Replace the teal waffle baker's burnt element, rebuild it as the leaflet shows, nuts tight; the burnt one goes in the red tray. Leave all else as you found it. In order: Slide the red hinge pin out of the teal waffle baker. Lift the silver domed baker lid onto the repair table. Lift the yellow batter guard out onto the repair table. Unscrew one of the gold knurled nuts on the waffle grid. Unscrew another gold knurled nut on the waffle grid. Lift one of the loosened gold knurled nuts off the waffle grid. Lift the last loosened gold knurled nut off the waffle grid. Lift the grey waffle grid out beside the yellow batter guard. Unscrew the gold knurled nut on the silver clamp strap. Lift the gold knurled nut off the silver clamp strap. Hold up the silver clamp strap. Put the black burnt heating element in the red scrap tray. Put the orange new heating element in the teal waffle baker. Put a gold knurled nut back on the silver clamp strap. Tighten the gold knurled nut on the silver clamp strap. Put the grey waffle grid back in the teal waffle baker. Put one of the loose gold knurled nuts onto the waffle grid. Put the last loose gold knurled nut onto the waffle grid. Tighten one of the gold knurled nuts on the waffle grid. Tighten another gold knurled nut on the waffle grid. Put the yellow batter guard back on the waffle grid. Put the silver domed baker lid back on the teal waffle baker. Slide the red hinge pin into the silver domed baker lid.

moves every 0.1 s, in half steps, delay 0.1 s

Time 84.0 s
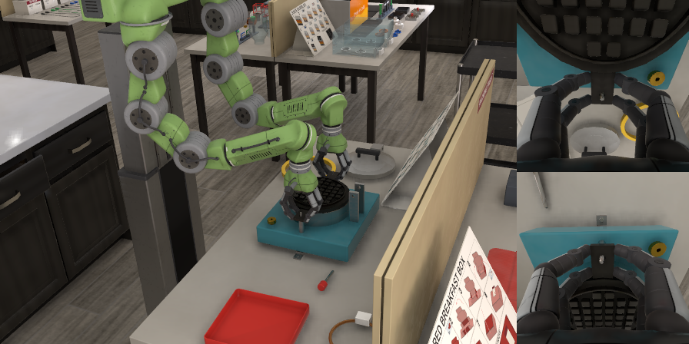C528 R521739628499600500410499544027t519478646i518521646m482521645r482478646e446689640 L548739684500600500410500544027t518521646i518478646m482478646r482521646e485695723

R499440503 L499442503
R503428514 L504430513e512462496
R511432530 L511432530e508450503
R520446548 L518444549e504450509
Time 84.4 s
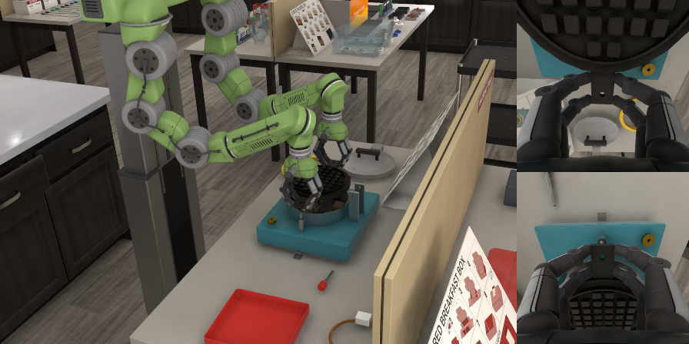C528 R521727630500600500410500544027t519479646i518521646m482521645r482478646e447685640 L549727686500600500410500544027t518521646i518478646m482478646r482521646e486691722

R527462563 L524464562e504458512
R527480572e526482516 L527482572e501468515
R524496575e523490520 L524498575e499484516
R520506577e521500521 L520506577502500499500e499496516
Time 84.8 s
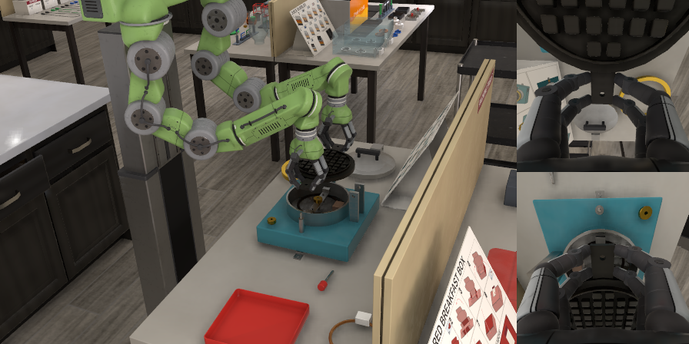C528 R527721643499600500410499544027t519478646i518521646m482521645r482478646e453681643 L555721699499600499410500544027t518521646i518478646m482478646r482521646e486682725

R518510576 L518508576e498500514
R513510576 L515508575
R511508577 L511508577
R508508579 L508508579
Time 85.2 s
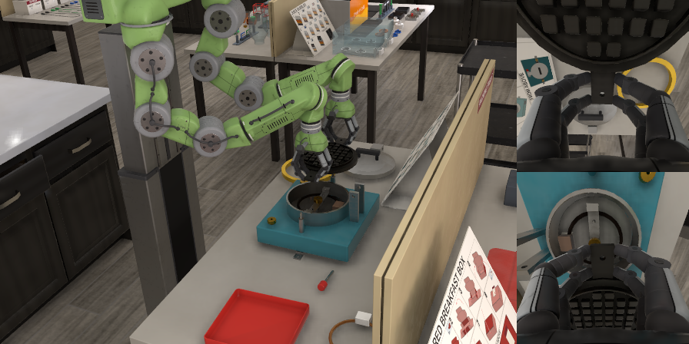C528 R531724660499600500410499544027t519479646i518521646m482521645r482478646e457681647 L559724715500600500410500544027t518521646i518478646m482478646r482521646e486682728

R505508578 L506508580
R501508578 L501508578
R496510578 L498510577
R494514577 L494514577
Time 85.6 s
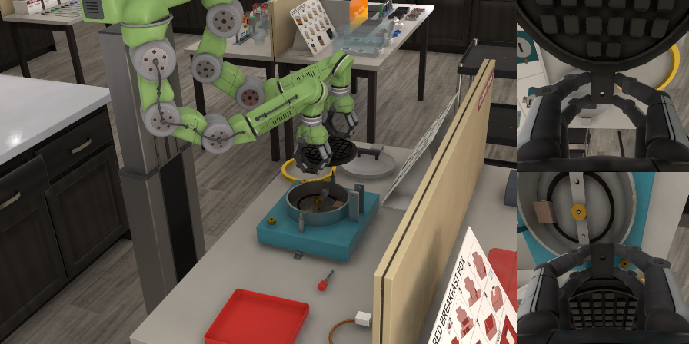C528 R533726676499600500410499544027t519478646i518521646m482521645r482478646e461682653 L560726732500600500410500544027t518521646i518478646m482478646r482521646e486683731

R490520574 L490520574
R486526572 L487524573
R481530570 L483530569
R480534568 L480534568
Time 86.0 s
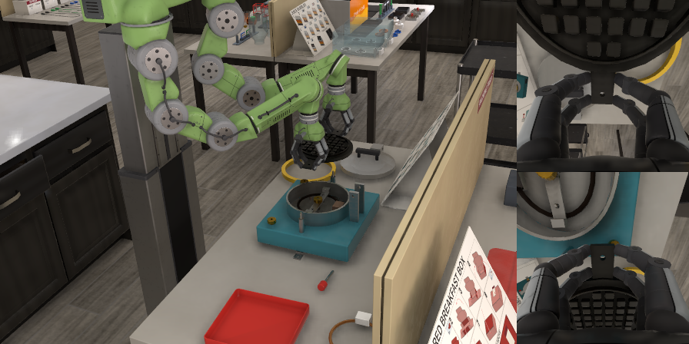C528 R531731692499600500410499544027t519479646i518521646m482521645r482478646e463683659 L559732748500600499410500544027t518521646i518478646m482478646r482521646e485684734

R478538564 L478538564
R477540563 L477538563
R477542561 L477540561
R476546559 L476544559
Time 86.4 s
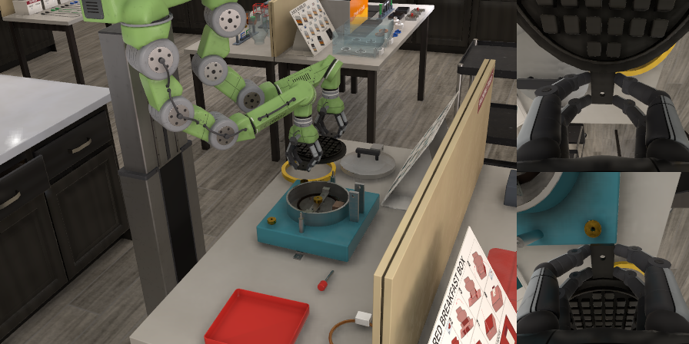C528 R527740706499600500410499544027t519479646i518521646m482521645r482478646e462685665 L555740762500600500410500544027t518521646i518478646m482478646r482521646e483687736

R473550554 L475550553
R474554546 L474552546
R475556539 L473554540
R477550529 L478548531
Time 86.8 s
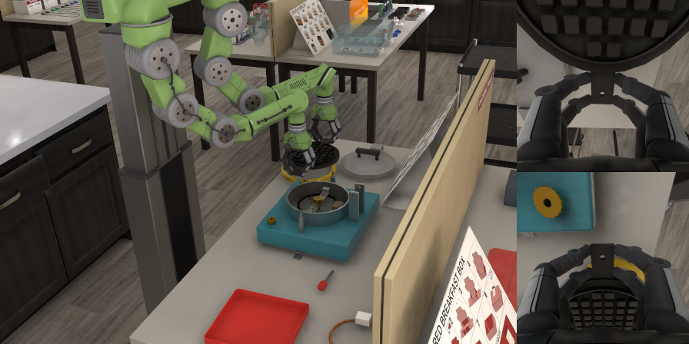C528 R522752717499600499410499544027t519479646i518521646m482521645r482478646e462686670 L550752773500600499410500544027t518521646i518478646m482478646r482521646e482690737

R482536518 L484534517
R490520507 L488518508
R494506501
hold
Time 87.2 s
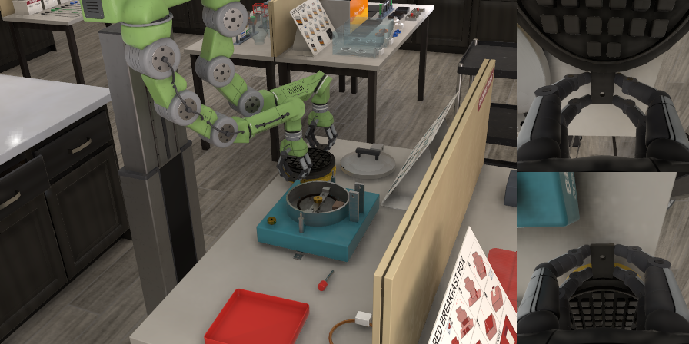C528 R519759721499600500410499544027t519479646i518521646m482521645r482478646e461687672 L547759777500600500410500544027t518521646i518478646m482478646r482521646e481692738

hold
hold
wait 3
R498496496
hold
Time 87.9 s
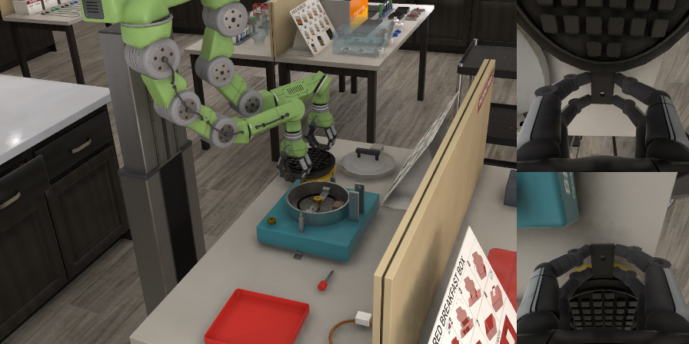C528 R519759721499600500410499544027t519479646i518521646m482521645r482478646e461687672 L547759777500600500410500544027t518521646i518478646m482478646r482521646e481692738

hold
hold
R496502500 L498504501t500489497i500517494m500517494
R496510500 L498512501
R496514500 L496514502
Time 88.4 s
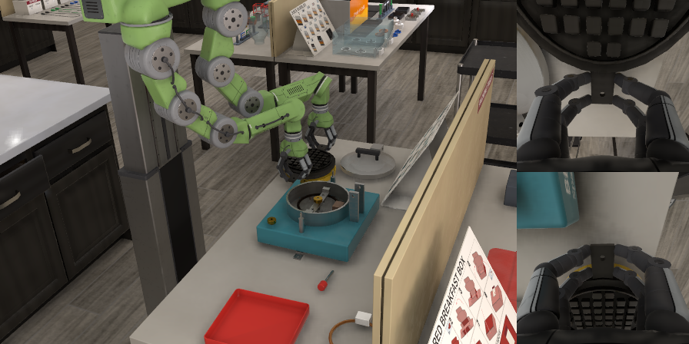C528 R519760721499600500410499544027t519479646i518521646m482521645r482478646e461687672 L547760777500600500410500544027t518521646i518478646m482478646r482521646e481692738

R498514501 L498512501
R496508500
hold
L496496500
